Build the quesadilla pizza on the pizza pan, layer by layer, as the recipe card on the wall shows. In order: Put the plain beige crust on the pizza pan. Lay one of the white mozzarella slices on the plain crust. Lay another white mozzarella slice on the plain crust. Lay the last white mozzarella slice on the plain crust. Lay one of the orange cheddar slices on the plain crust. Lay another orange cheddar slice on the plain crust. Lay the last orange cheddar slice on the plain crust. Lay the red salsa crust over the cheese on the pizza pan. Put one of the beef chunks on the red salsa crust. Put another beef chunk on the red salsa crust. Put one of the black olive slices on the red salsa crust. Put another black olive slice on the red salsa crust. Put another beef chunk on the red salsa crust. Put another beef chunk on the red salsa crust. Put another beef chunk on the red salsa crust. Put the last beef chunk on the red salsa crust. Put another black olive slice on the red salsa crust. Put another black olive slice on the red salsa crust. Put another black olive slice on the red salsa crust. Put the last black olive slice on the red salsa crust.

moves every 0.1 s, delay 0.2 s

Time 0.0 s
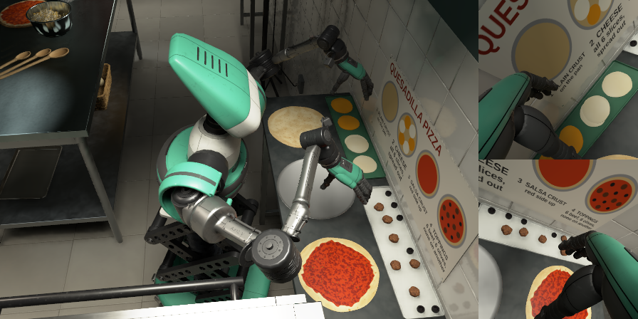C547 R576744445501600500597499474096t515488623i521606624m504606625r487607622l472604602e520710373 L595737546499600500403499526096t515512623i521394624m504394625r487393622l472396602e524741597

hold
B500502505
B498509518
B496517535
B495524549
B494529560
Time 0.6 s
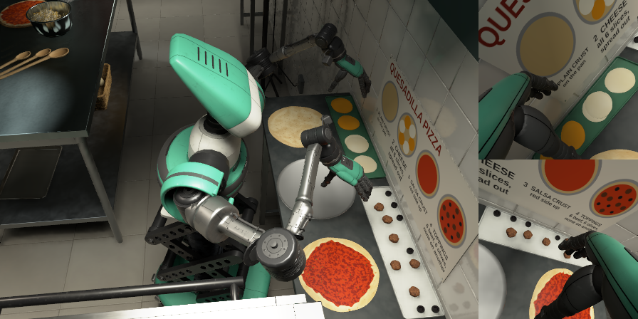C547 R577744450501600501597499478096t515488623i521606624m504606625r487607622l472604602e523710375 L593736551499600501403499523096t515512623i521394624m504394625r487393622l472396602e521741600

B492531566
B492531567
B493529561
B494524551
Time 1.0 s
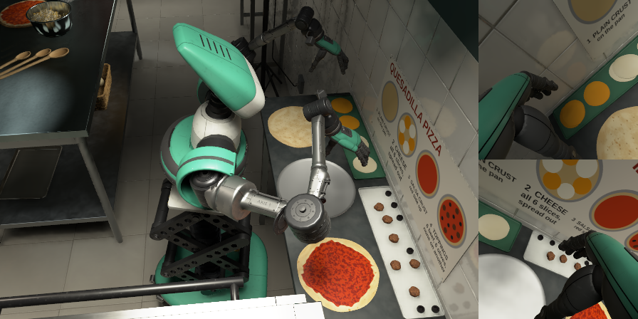C547 R581744483501600500600499495096t515488623i521606624m504606625r487607622l472604602e539710397 L578737586499600499400499505096t515512623i521394624m504394625r487393622l472396602e500741618

B496517537
B499509520
hold
hold
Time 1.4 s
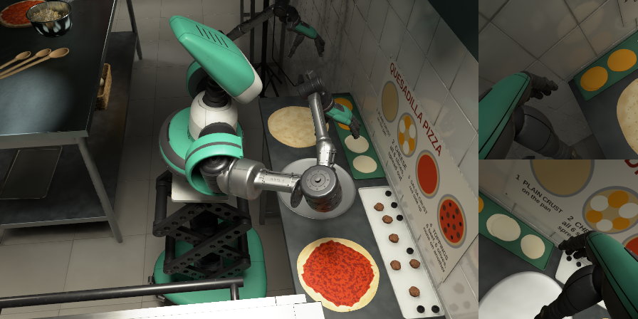C547 R578744507501600500600499509096t515488623i521606624m504606625r487607622l472604602e551710418 L563737609500600499400500492096t515512623i521394624m504394625r487393622l472396602e479741631

hold
hold
hold
hold
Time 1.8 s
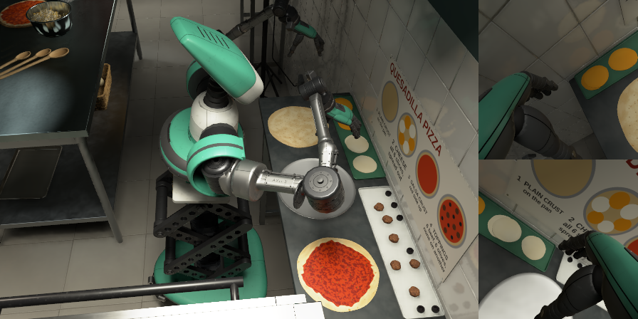C547 R579744506501600500600499509096t515488623i521606624m504606625r487607622l472604602e552710420 L563737608499600500400499491096t515512623i521394624m504394625r487393622l472396602e478741632

hold
hold
hold
hold
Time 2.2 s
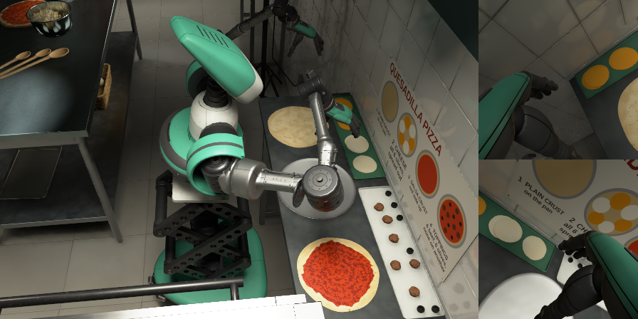C547 R579744507501600500600499509096t515488623i521606624m504606625r487607622l472604602e552710420 L563737608499600500400499491096t515512623i521394624m504394625r487393622l472396602e478741632

hold
R500501500e499498500 L500501500e499500499
Re498496499 Le498499498
Re497492499 Le496497497
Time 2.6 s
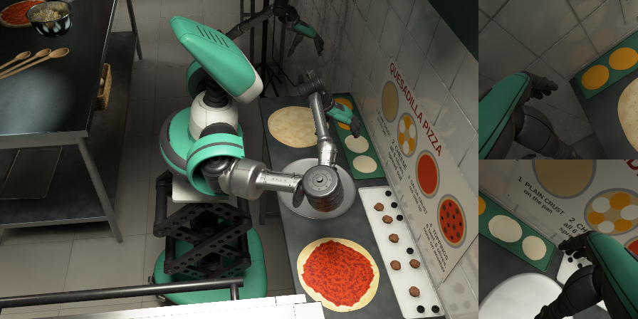C547 R579744507501600500600499509096t515488623i521606624m504606625r487607622l472604602e552710420 L563737608499600500400499491096t515512623i521394624m504394625r487393622l472396602e478741632

Re496490498 Le495496497
Re496488498 Le494495496
Re496488498 Le494495495
R501500500e496487499 L501500500e493493495
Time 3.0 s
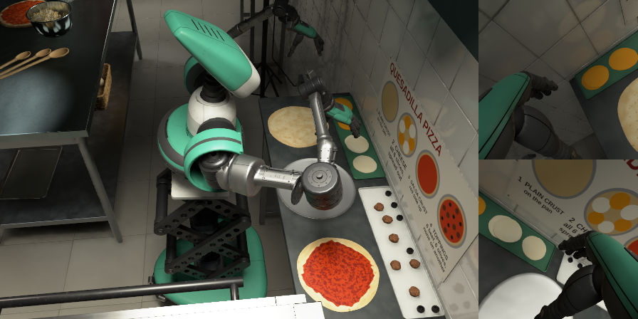C547 R579744507501600500600499509096t515488623i521606624m504606625r487607622l472604602e551707419 L563737608499600500400499491096t515512623i521394624m504394625r487393622l472396602e476740631

Re497489499 Le494494496
R500500500e497490499 L500500500e495495496
Re498493499 L500499500e496496497
R500498500 Le497496498
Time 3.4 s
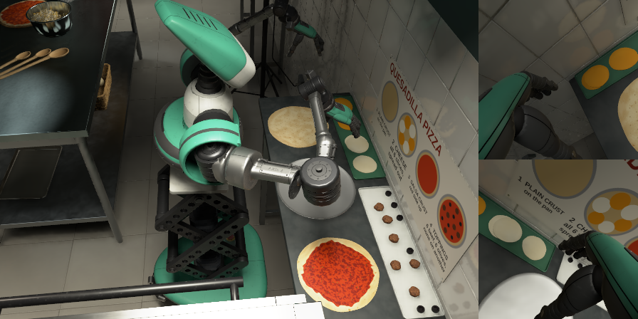C547 R579744507501600500600499509096t515488623i521606624m504606625r487607622l472604602e549701419 L563737608499600499400499491096t515512623i521394624m504394625r487393622l472396602e474737629

R500500500
hold
hold
hold
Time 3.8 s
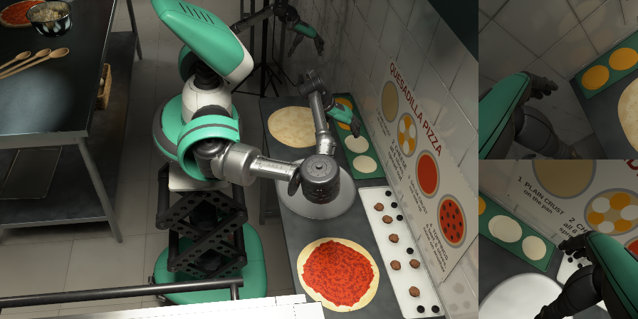C547 R579744507501600500600499509096t515488623i521606624m504606625r487607622l472604602e549699419 L563737608499600500400499491096t515512623i521394624m504394625r487393622l472396602e472736628

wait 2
Lr500504501
Li501500500m501500500r500524499l501512505
Li502500500m502500500r501558481l504543504
Li502500500r502559455l507563480
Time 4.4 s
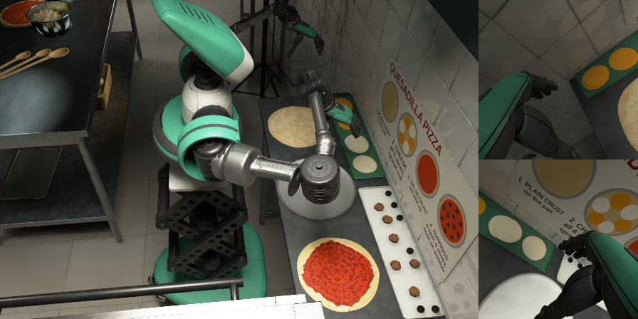C547 R579744507501600500600499509096t515488623i521606624m504606625r487607622l472604602e549699419 L563737608499600500400499491096t515512623i521394624m504394625r488394622l472396602e472736628

Lr503537450l505549456
Lr501511468l502521458
Lr501501490l500502477
Lr500500494l501500493
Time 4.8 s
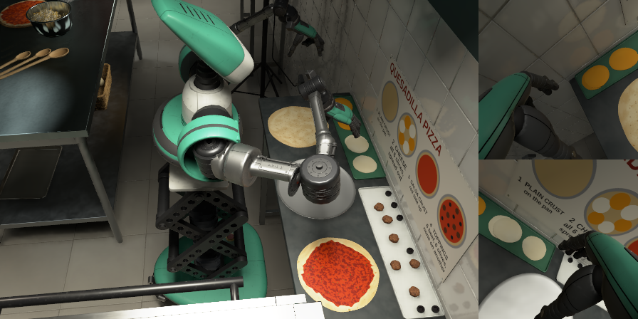C547 R579744507501600500600499509096t515488623i521606624m504606625r487607622l472604602e549699419 L563737608499600500400499491096t515512623i523394624m506394625r490459581l478460585e472736628

R500500499 Lr500499495l501499496
R499502498501502502500 Lr500500498l501500498
R496506496504504505500 Lr500500499l500499499
R493510493508507510500e494502487
